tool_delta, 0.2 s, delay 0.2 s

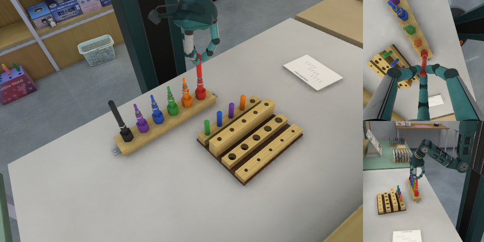R 1 370 520, 0 100 -1, 42 1 91, 8, tips 0 -13 151, 11 6 151, -10 6 152. Camera 546, -9 77 64, 99 11 0

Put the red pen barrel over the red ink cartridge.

R500500495499500480492t500508496i491494495m510493494
